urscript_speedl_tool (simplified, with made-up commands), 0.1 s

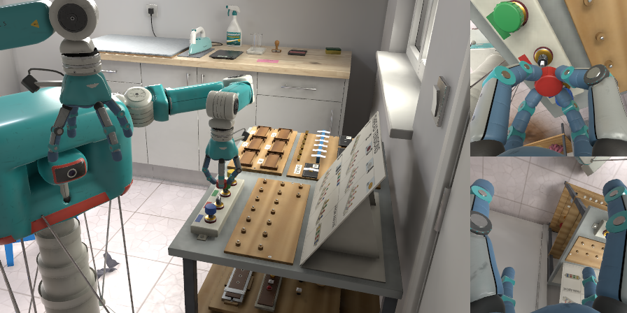R -245 293 679, 0 100 0, 67 0 75, 126, tips 0 -73 123, 72 0 123, 0 72 123, -72 0 123. L -28 539 1004, -1 100 0, 100 1 0, 25, tips 0 19 123, 18 0 123, 0 -19 122, -19 0 123. Base. Camera 1450, 1 42 91, 100 -2 0

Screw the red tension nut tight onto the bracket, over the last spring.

right: speedl(in_tool([0.000, 0.000, 0.000, 0.00, 0.00, 0.00]), a=5)
right: rq_move(0)
right: set_thumb([0.000, 0.000, 0.000])
right: set_index([0.000, 0.000, 0.000])
right: set_middle([0.000, 0.000, 0.000])
right: set_ring([0.000, 0.000, 0.000])
left: speedl(in_tool([0.010, -0.006, -0.004, 0.01, 0.04, -0.09]), a=5)
left: rq_move(235)
left: set_thumb([0.000, 0.000, 0.000])
left: set_index([0.000, 0.000, 0.000])
left: set_middle([0.000, 0.000, 0.000])
left: set_ring([0.000, 0.000, 0.000])
set_base([0.000, 0.000, 0.00])
